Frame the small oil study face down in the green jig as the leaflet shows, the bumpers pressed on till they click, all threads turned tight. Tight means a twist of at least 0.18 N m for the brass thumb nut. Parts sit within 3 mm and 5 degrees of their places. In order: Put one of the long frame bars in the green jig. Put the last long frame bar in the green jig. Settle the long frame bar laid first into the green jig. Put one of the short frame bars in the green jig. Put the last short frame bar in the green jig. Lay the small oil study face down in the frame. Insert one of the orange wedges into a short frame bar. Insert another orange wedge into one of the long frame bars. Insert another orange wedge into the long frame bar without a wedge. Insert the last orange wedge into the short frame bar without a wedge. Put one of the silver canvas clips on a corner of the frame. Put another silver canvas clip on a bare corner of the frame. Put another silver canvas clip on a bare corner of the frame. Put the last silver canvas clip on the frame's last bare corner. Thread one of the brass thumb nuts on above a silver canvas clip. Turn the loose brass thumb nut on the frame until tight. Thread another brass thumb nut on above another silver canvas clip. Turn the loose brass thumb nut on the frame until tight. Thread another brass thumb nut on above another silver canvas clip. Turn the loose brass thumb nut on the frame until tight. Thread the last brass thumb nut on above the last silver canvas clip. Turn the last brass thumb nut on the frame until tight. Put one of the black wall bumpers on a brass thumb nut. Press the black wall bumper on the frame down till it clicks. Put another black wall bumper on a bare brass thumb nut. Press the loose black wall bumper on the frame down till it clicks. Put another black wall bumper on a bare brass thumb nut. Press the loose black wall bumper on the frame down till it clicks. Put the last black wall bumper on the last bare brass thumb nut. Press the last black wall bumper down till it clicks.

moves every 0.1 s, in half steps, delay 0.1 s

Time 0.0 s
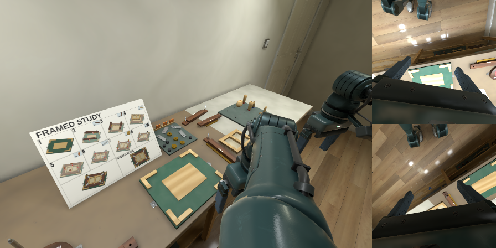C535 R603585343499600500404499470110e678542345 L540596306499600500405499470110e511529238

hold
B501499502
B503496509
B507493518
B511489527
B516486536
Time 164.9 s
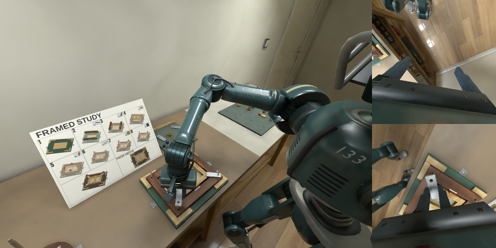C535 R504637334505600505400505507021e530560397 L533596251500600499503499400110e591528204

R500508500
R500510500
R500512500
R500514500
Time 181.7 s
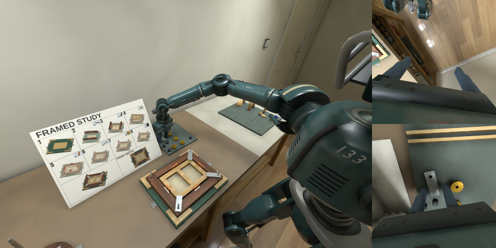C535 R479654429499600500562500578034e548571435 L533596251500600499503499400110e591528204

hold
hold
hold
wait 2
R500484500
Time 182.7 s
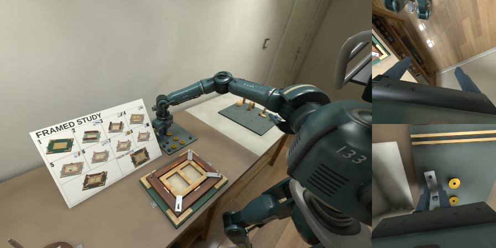C535 R479644429499600500562500578021e551565438 L533596251500600499503499400110e591528204

R505382491499498498500
R516398469499492498500
R530424445497486497500
R545460416497480497500e519474510
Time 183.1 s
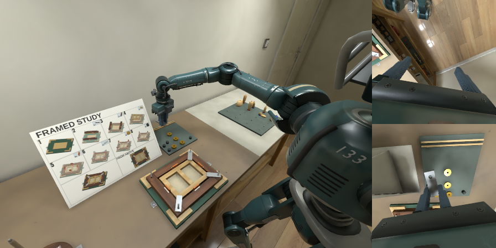C535 R481621425499600500559500581021e555556440 L533596251500600499503499400110e591528204

R556484395497474497500e512478505
R557496380496470495500
R546500377495468497500
R519502375495468497500
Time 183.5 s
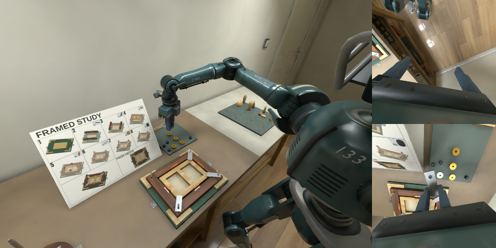C535 R491617406501600499545500589021e556553441 L534596251500600499503499400110e591528204

R491502375496468498500
R463500373496468498500e429496416
R451504377494468499500e430498405
R453518399494474499500
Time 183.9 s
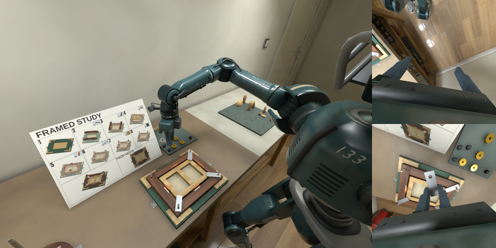C535 R490617380504600497523502597021e546552429 L533596251500600499503499400110e591528204

R462534420497480500500
R475548448498486501500
R485554469498492501500
R493556488
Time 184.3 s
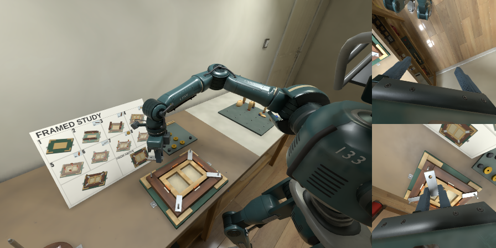C535 R482625361505600495507504600021e535557412 L533596251500600499503499400110e591528204

R497552497
R500540500
R500526500
R501516502
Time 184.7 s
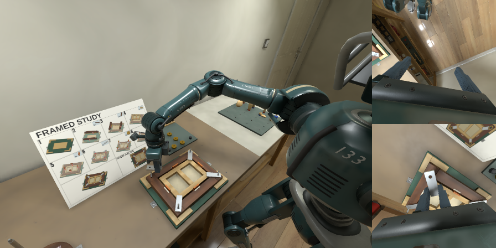C535 R482635360505600495507505600021e534562411 L533596251500600499503499400110e591528204

R501510502
hold
hold
hold
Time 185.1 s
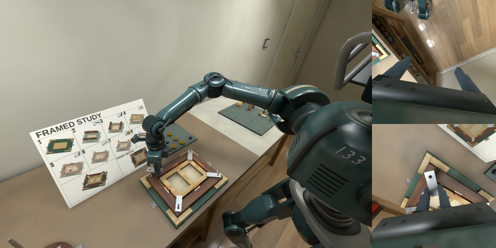C535 R482636360505600495507505600021e534562411 L533596251500600499503499400110e591528204

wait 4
R500502500500498500500
R503504497498498501500
R503506495
R503506497
R502508499
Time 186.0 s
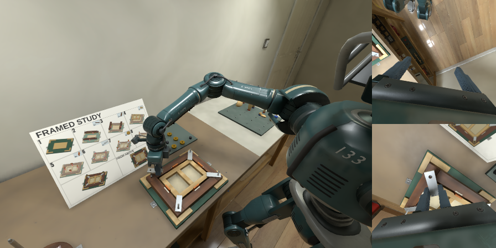C535 R482637360504600494506506600021e534563412 L533596251500600499503499400110e591528204

R500510500
R500512500
R500512500
R500512500
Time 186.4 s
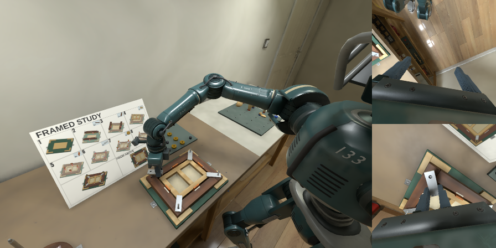C535 R482639360505600494506506600021e534564411 L533596251500600499503499400110e591528204

R500512500
R498512501
R498512501
R500512500
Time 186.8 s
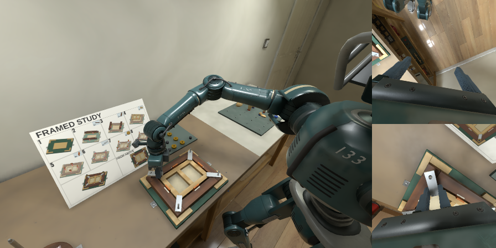C535 R482642360505600494506506600021e533565411 L534596251500600499503499400110e591528204

R500512500
R500512500
R500512500
R502510499501500502500
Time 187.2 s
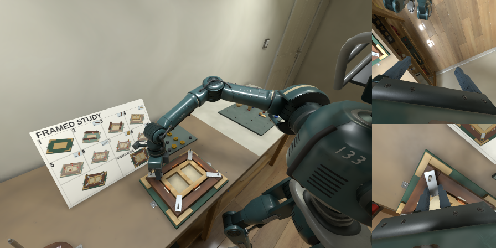C535 R482645360505600494506506600021e533567411 L533596251500600499503499400110e591528204

R500510500504500505500
R500508500506500508500
R500508497508500506500
hold
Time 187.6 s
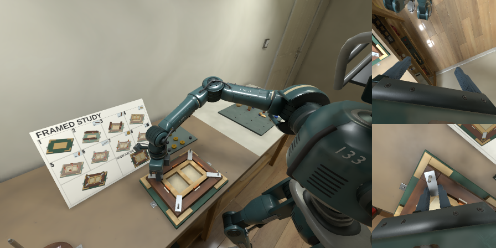C535 R482647360501600497506503600021e533567410 L533596251500600499503499400110e591528204

hold
R500502500500500500500
hold
hold
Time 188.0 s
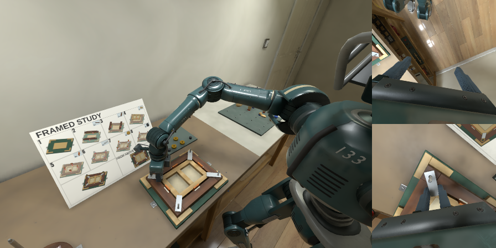C535 R482647360500600499506501600021e533566410 L534596251500600499503499400110e591528204

R500502500500500500513
hold
hold
hold
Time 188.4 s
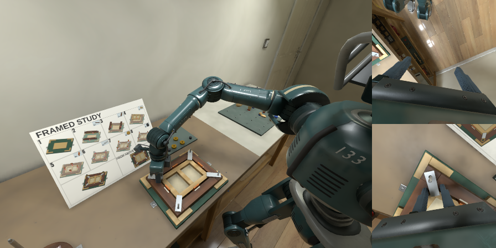C535 R482647360500600499506501600034e533566410 L533596251500600499503499400110e591528204

hold
hold
R500486503500498500500
R500470510500494500500
R500448528500484500500
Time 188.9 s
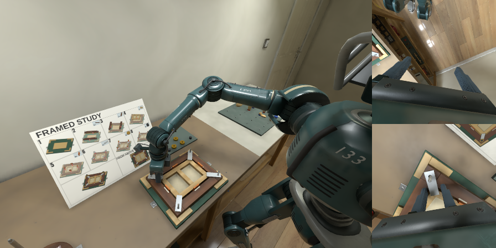C535 R482644361500600499504501600034e533565411 L533596251500600499503499400110e591528204

R502436550500472500504
R504428577500458500500
R508434597502446499504
R506448614500436497500e547474570
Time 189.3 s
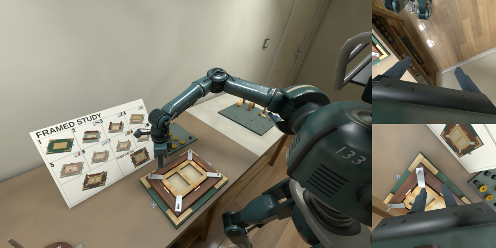C535 R483632372499600499481500598041e537560419 L533596251500600499503499400110e591528204

R508468623500430497500
R507486631502426499500
R508498633502424499500
R508508633502424499500
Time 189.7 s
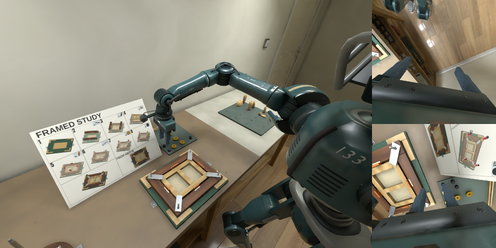C535 R485626402500600500431500572041e550558436 L533596251500600499503499400110e591528204

R507518629499426498500
R507532616500434500500
R507546603502442499500
R506554583502452499500
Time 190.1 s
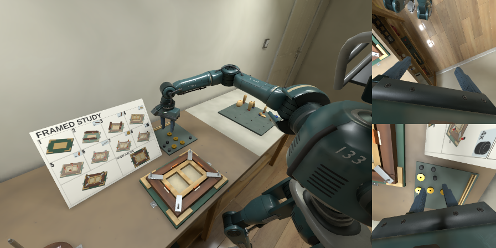C535 R486631424500600499407500537041e557562443 L534596251500600499503499400110e591528204

R504554564502462499500
R503548547500472500500
R501538533500480500500
R501528520500488500500
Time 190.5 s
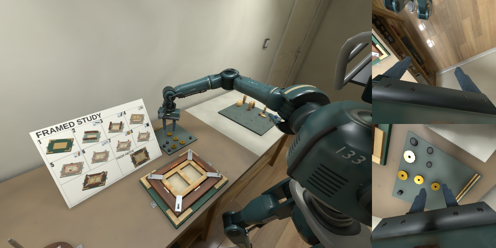C535 R487642438500600500401500511041e559568445 L533596251500600499503499400110e591528204

R500520510501494502500
R501512504
R500508503500498500500
hold
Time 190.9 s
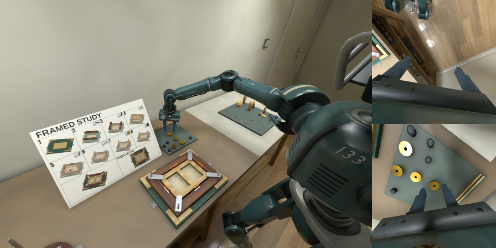C535 R487645439500600500400500508041e559569445 L533596251500600499503499400110e591528204

R499502498
hold
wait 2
R500508500e496496498
R500518500500502500500
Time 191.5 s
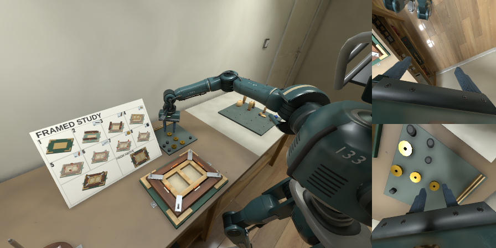C535 R487646439500600500400500508041e558569444 L533596251500600499503499400110e591528204

R500528500
R501534502
R501526502
R500518500
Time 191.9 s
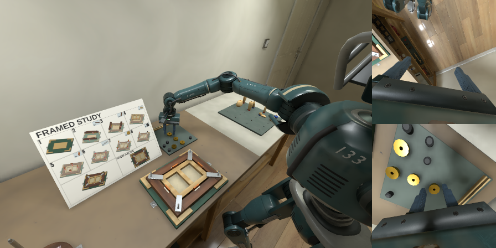C535 R487651439500600500400500509041e557570443 L533596251500600499503499400110e591528204

hold
hold
hold
R500500500500500500475
hold
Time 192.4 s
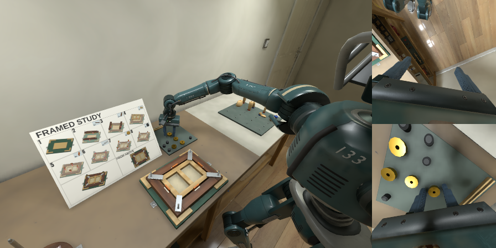C535 R487653439500600500400500509041e557572443 L533596251500600499503499400110e591528204

hold
hold
hold
hold
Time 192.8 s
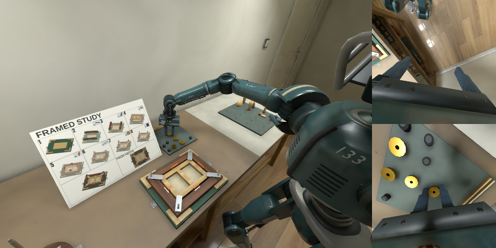C535 R487653439500600500400500509027e557572443 L533596251500600499503499400110e591528204

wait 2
R500486497500496500500
R498468488500492500500
R495446468500476500500
R490430446500460500500
R485418419499440498500
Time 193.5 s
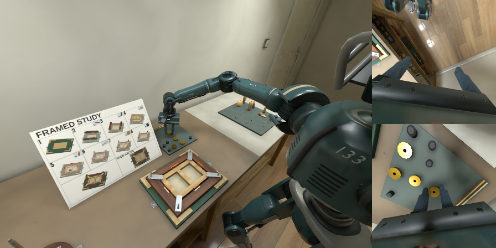C535 R486647436500600500400500501027e557569444 L533596251500600499503499400110e591528204

R482418403499428498500
R481428392500418500500
R481446389500416500500e461474462
R479466380499410498500e454476450
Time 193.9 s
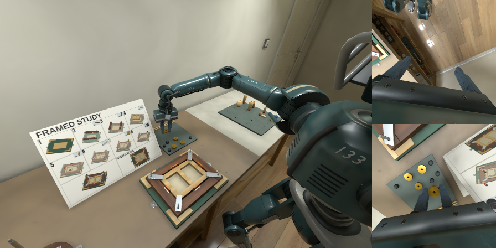C535 R483630414499600500416500446027e552562438 L533596251500600499503499400110e591528204

R478484378499408498500e450488443
R478496376499406498500
R479500377500408500500
R481504383500412500500
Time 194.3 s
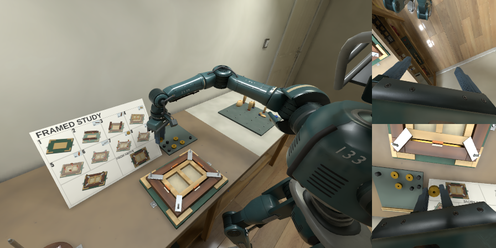C535 R478626389500600500467500405027e541560425 L533596251500600499503499400110e591528204

R482510393500418500500
R484518412500432500500
R488526429500446500500
R492530450500460500500
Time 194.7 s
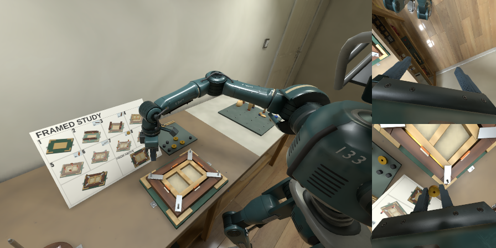C535 R475629368500600500522500402027e534564411 L533596251500600499503499400110e591528204

R494530464500472500500
R495524478500482500500
R497520487500490500500
R499514496
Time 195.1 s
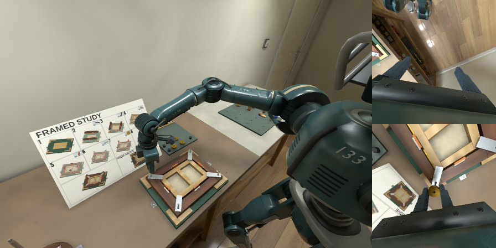C535 R474635361500600500540500408027e532567406 L533596251500600499503499400110e591528204

R500510500
hold
hold
hold
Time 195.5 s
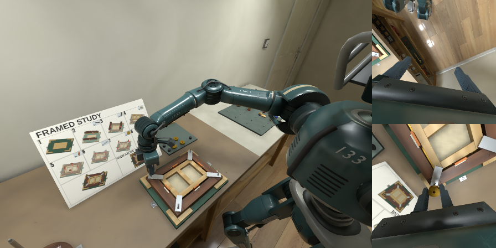C535 R474637360500600500540500409027e532567406 L533596251500600499503499400110e591528204

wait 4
R503502500498500501500
R503506500
R503510500497500500500
R503510500
R500510500
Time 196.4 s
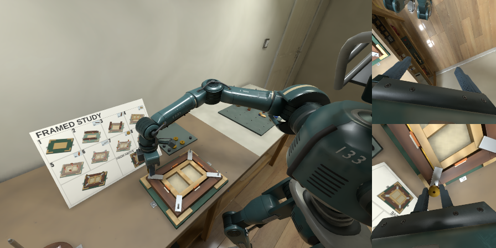C535 R474638360500600499540499409027e532568407 L533596251500600499503499400110e591528204

R500512500
R500514500
R500512500
R500512500
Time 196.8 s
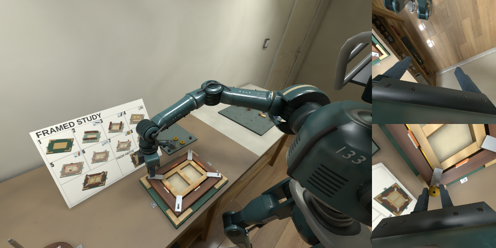C535 R474640360500600499540499409027e532570407 L533596251500600499503499400110e591528204

R500512500
R500510500
R500510500
R500508500
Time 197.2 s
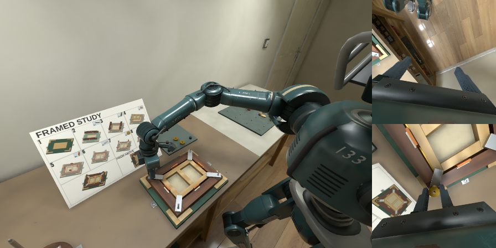C535 R474643360500600499540499408027e532571406 L533596251500600499503499400110e591528204

R500508500
hold
hold
R502504499500548500500
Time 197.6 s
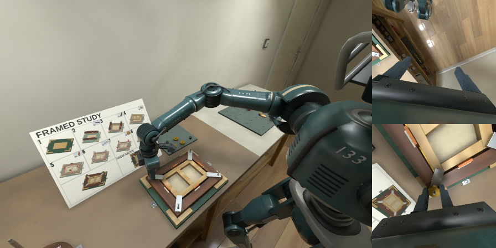C535 R474644360500600499540499408027e532571406 L534596251500600499503499400110e591528204

R502504499500598500500e497494497
R502504499500620500500 Le500500500
R502504499500622500500
R499504498498622501500
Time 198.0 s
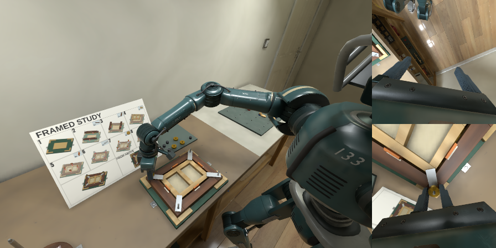C535 R474644360500600499476499403027e531569405 L533596251500600499503499400110e591528204

R499504498498624501500
R499504498500624500500
R499504498500622500500
R500504500498622501500
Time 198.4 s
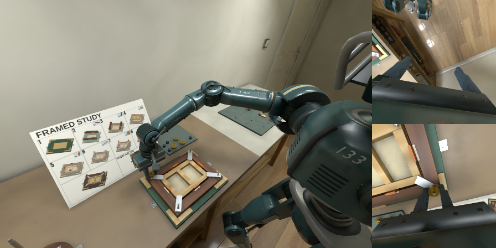C535 R474644360500600499415500447027e531569405 L534596251500600499503499400110e591528204

R500504500498622501500
R500504500500622500500
R498504501500622500500
R498504501500622500500e499490496 Le502500499
